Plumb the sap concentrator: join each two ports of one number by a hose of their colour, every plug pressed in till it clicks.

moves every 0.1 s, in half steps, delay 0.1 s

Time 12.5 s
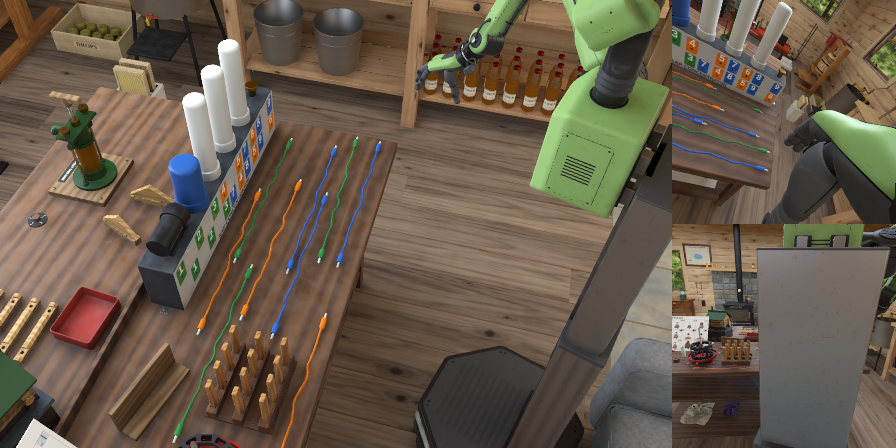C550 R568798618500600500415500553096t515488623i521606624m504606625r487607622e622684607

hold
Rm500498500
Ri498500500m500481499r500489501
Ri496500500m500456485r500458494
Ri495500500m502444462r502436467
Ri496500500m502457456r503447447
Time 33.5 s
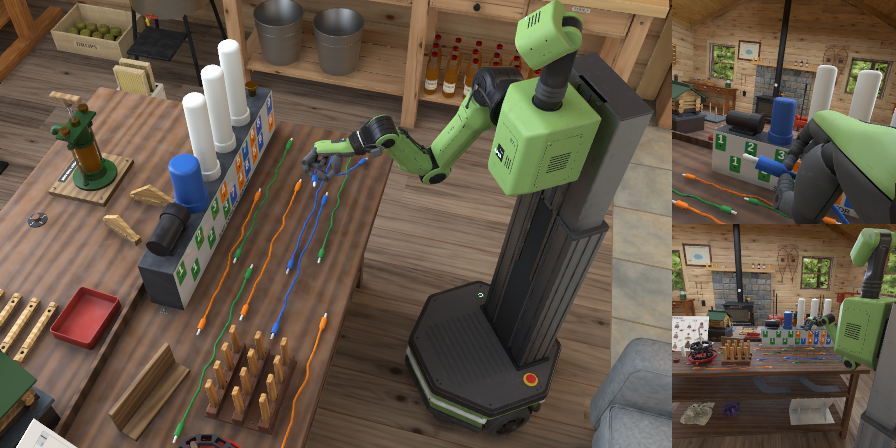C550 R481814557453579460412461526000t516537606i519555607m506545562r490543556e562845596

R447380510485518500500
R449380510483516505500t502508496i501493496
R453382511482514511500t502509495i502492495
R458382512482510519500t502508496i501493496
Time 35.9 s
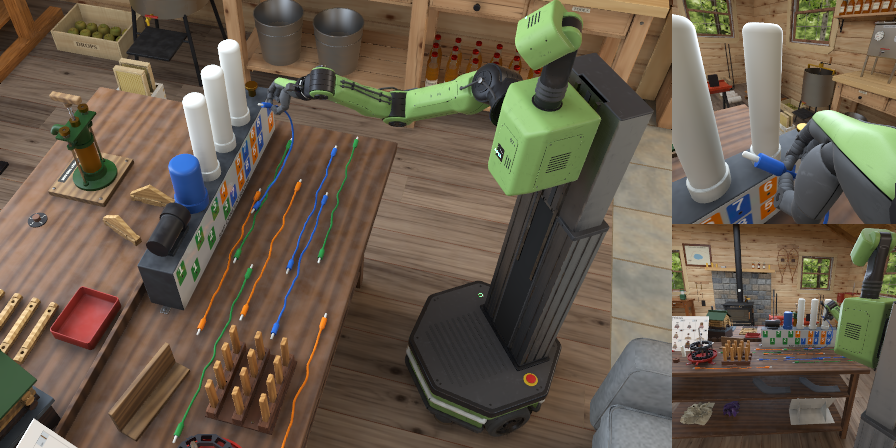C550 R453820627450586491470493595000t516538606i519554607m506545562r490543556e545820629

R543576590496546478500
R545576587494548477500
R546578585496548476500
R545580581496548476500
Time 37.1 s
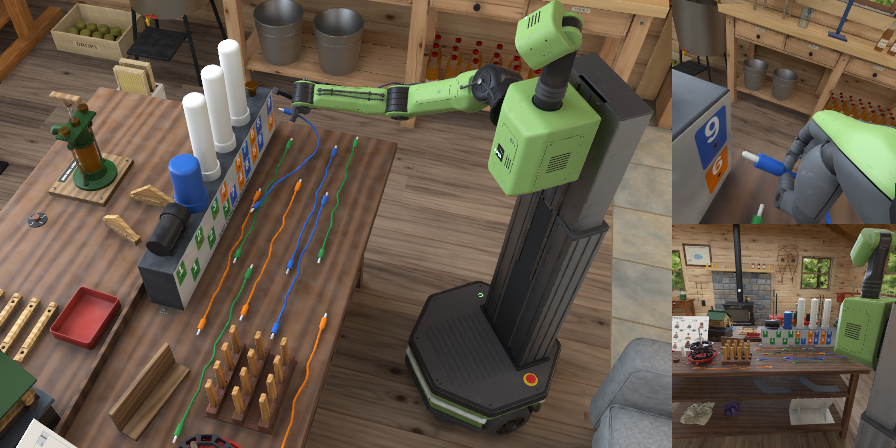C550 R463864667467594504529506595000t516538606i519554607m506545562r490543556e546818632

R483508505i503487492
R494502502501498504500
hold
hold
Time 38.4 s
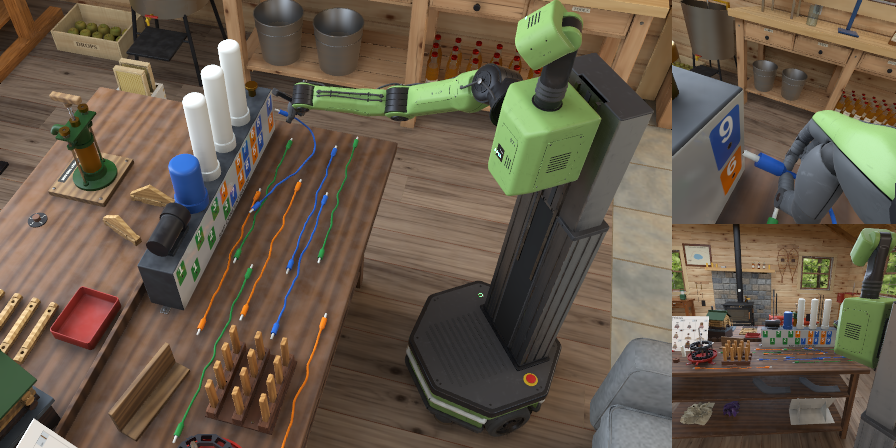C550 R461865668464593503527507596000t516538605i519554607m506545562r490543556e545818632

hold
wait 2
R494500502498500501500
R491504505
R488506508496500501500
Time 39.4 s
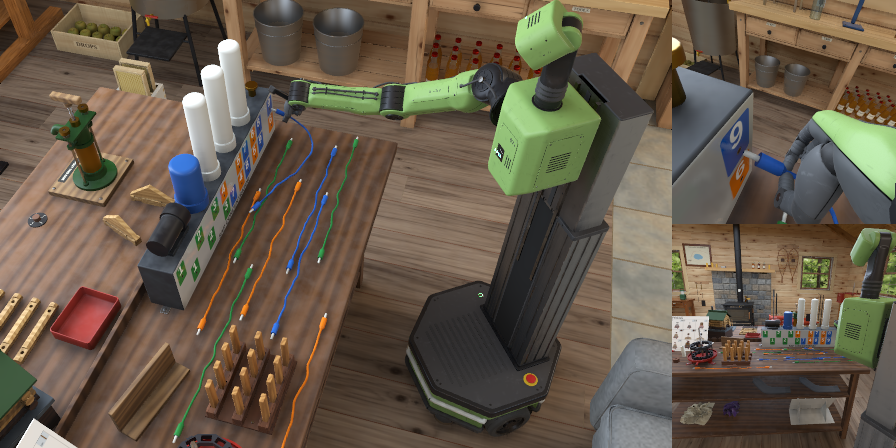C550 R457866670463593500527511596000t516538605i519554607m506545562r490543556e542816630

R484500502494500502500
R491494498
R499488496502500501500
R500482494
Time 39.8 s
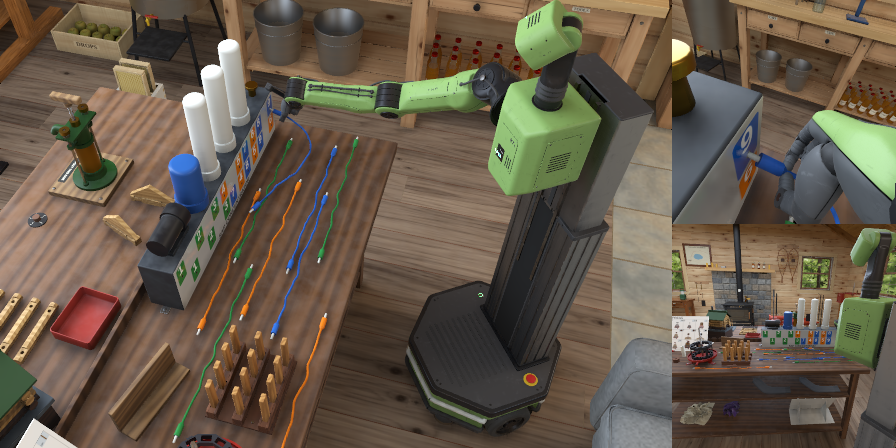C550 R455866670463593497527514595000t516538605i519554607m506545562r490543556e538813628

R500480492
R496480493
R494480493
R493478496i503486491
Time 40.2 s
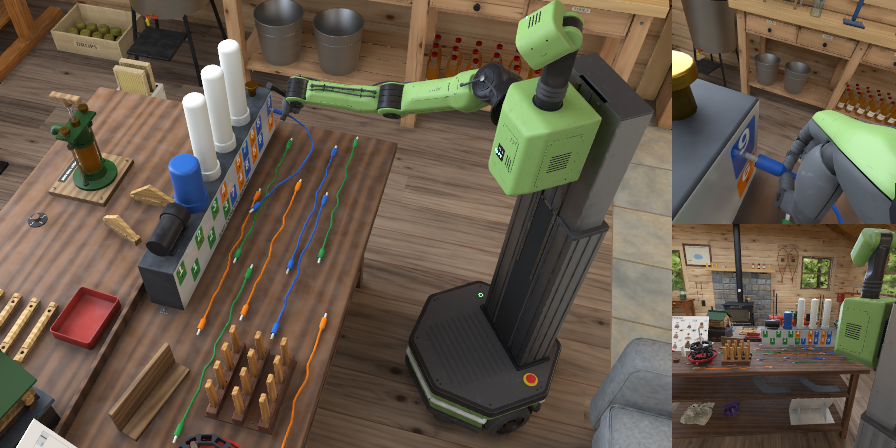C550 R456864669463593499527512595000t516538605i519554607m506545562r490543556e540814629

R491478496
R487482499
R485488500498498501500
R490492501
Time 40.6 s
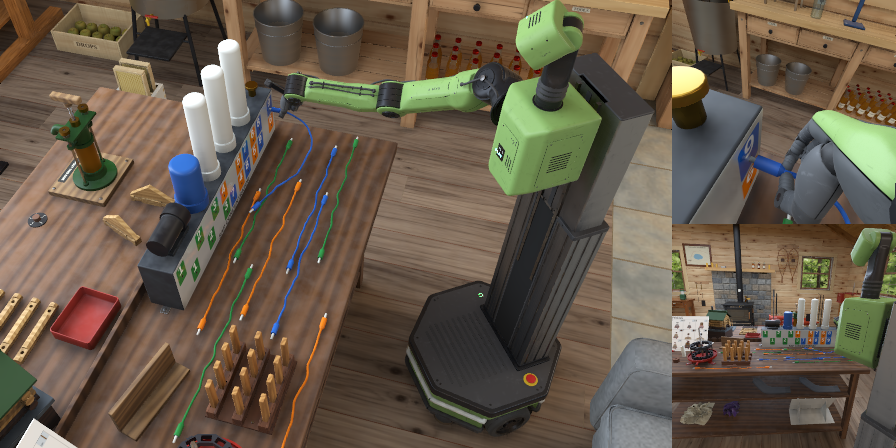C550 R454861668463593498527513595000t516539605i519555608m506545562r490543556e539812629

hold
R494494502
R494494500501500502500
R492494500
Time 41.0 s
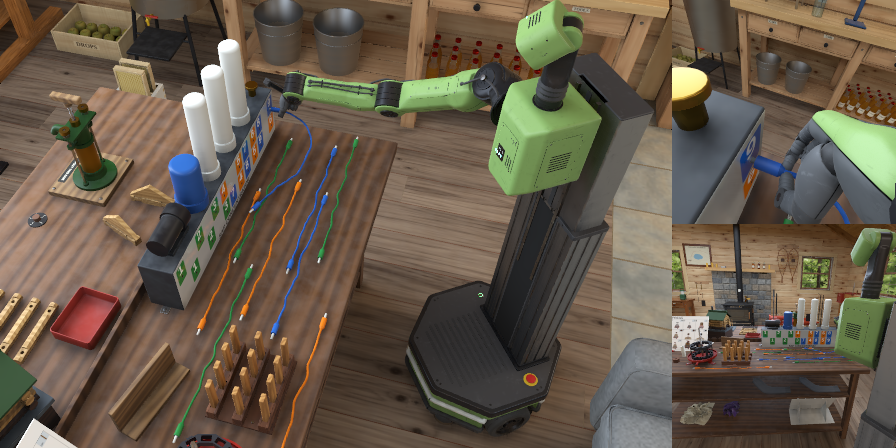C550 R454861668463593497527514595000t516539605i519555608m506545562r490543556e538812629

R488496501499500502500
R482498503497498503500
R480500501495498504500
R477500498495498505500
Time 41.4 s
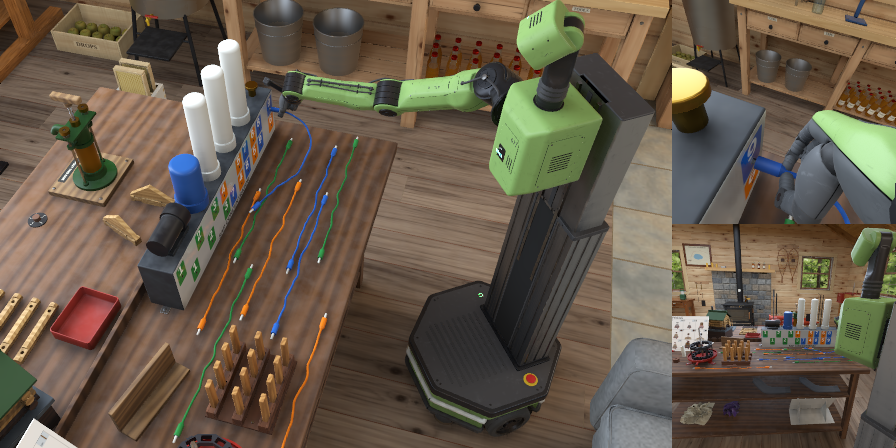C550 R454861669463593495527516595000t515539605i519555608m506545562r490543556e536810628

R477500500
R481500505
R485498504499498502500
R484496502
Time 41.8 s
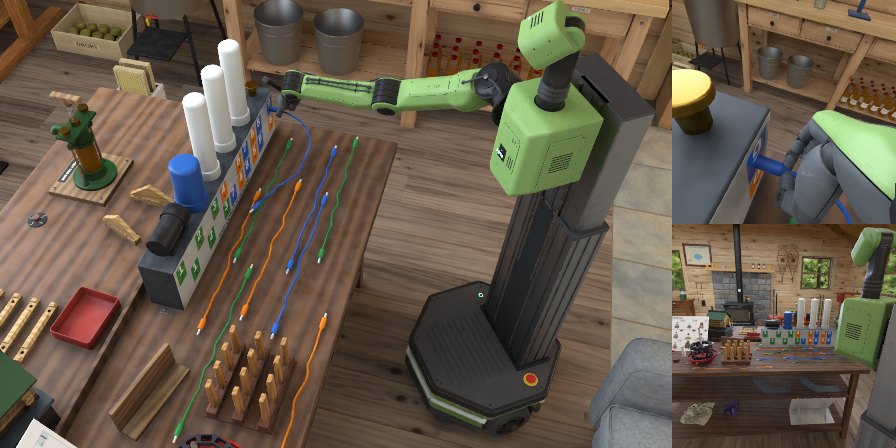C550 R453861669461592494527518595000t515539605i519555607m506545562r490543556e535809627

hold
hold
R492494500504498501500t504512494i503487493m500500501r500500501
R499490498506498500500t503504498i501496497m500499505r500499504
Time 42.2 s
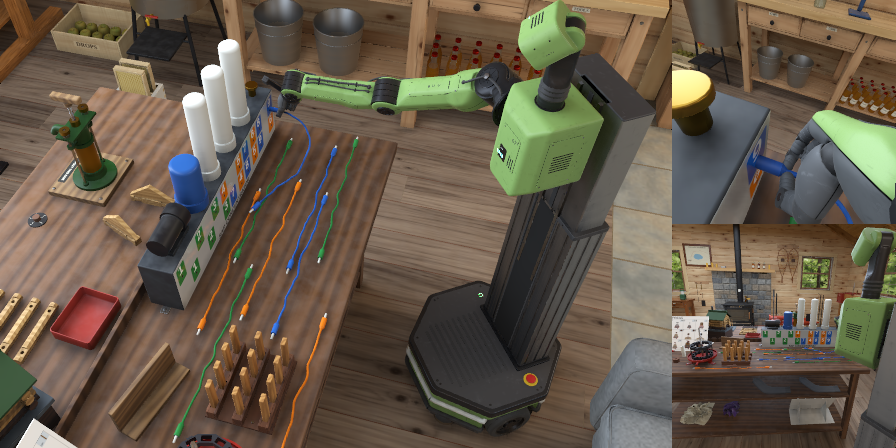C550 R453861669461592494527517595000t515539605i519555608m506545562r490543556e535809627

R505494496506498498500t502494502i499505500m500499509r500497507
R507496494506498498500t502491501i499509500m500499507r500499506
R509496495t502490502i499509500r500499506
R510494499504500499500m500500502r500500505
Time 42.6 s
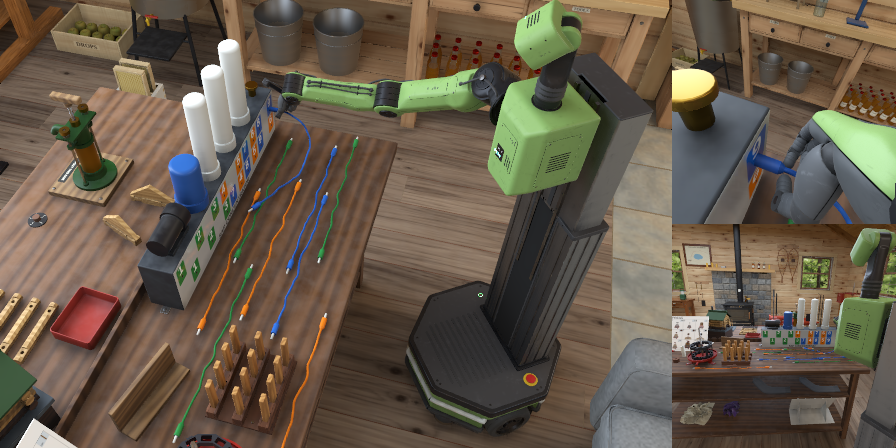C550 R453861668462592497526514596005t517533606i518561608m506544570r490541562e538812628

R509484504504500499500t500498500i500502500m500500502r500499503
R510474499505500496500i500499500m500500504
R516460481504498493500
R520454459505490488500m500500502
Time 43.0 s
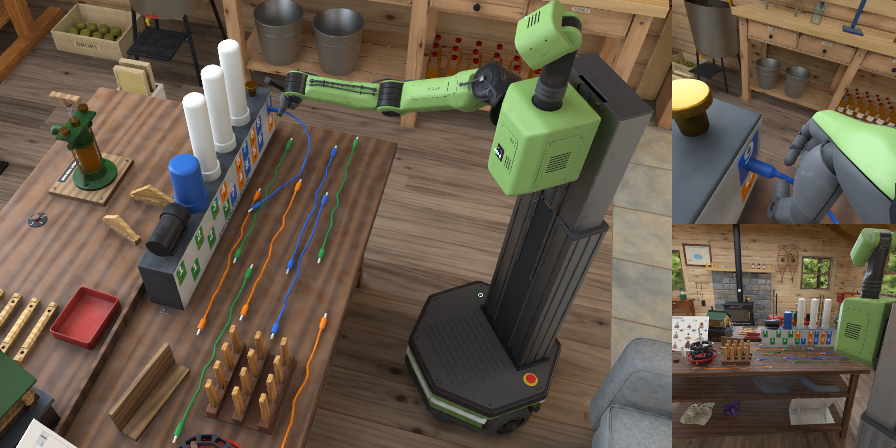C550 R455857668463593500526510596010t518529606i518565608m506544573r490540566e540813630

R511466441510474491500
R497488430514456498500
R486508425514448505500
R481514424513446509500
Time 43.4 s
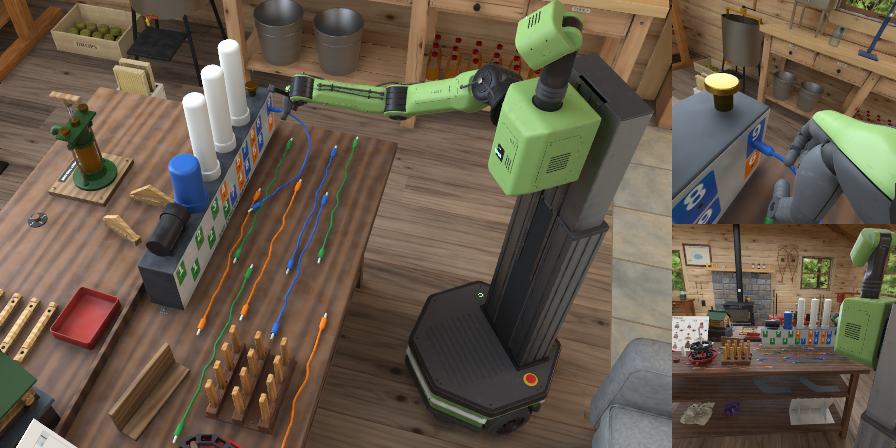C550 R457851656467594500505502600010t517529606i518564608m506544574r490540566e544817632

R482520420513444509500
R487524416511444509500
R492532411509444510500
R495536406509446510500
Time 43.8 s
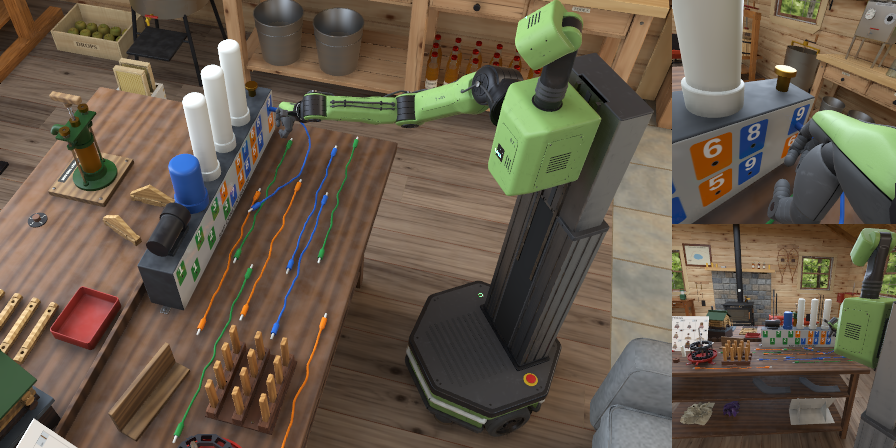C550 R454856640462592494467492594010t517529606i518564608m506544574r490540566e552825632

R500546402507448509500
R505550405504454507500
R507554421501464504500
R506550440498476501500
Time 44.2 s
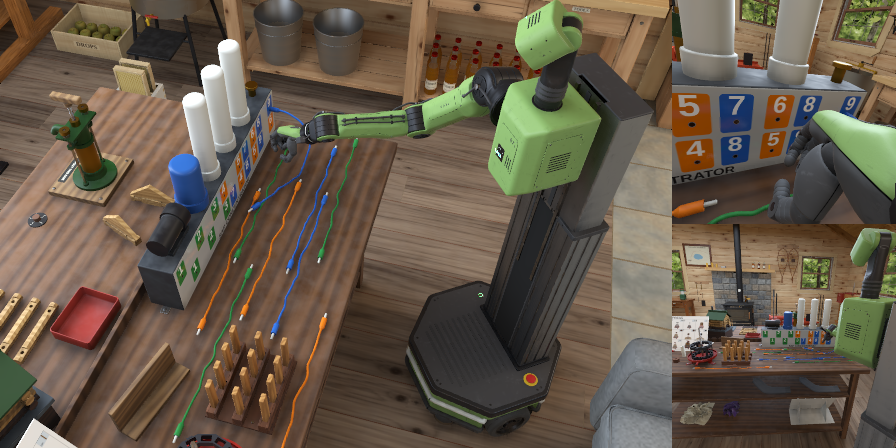C550 R455866619461591484435486575010t517529606i518564608m506544574r490540566e562834628

R503546464495490497500
R501542479494500493500
R499526490
hold
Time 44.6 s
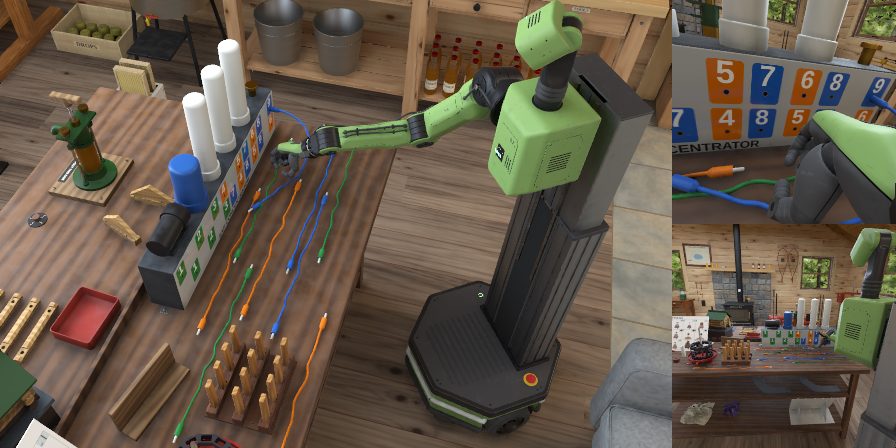C550 R455874614464591479432490573010t517529606i518564608m506544574r490540566e562837624

hold
hold
R501524498510492485500
R501548496521484469500
R501556496522482465500
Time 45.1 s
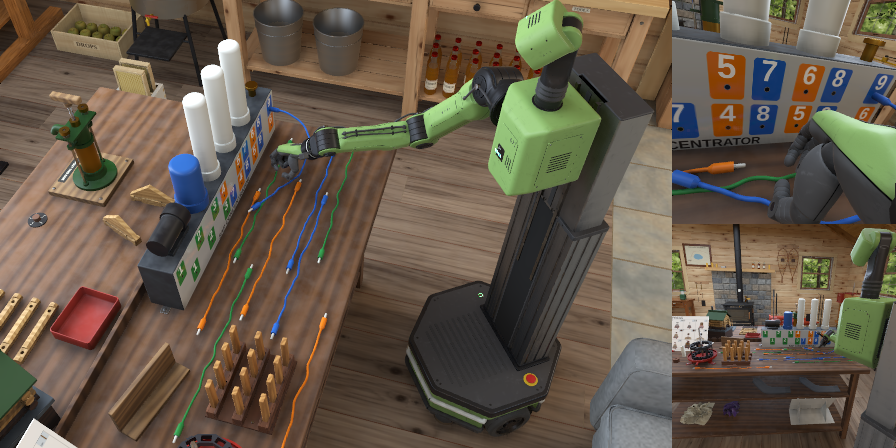C550 R456876614468593481431491571010t517529606i518564608m506544574r490540566e561837622

R501546498516484469500
R502536499509492481500
R502528499502498491500
hold
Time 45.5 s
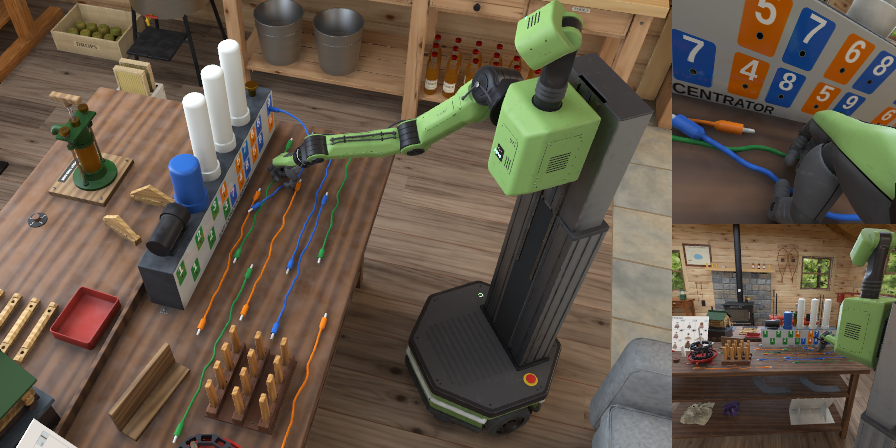C550 R457886613490599490422499563010t517529606i518564608m506544574r490540566e555836615

hold
hold
hold
R500504500t500505500i500495500
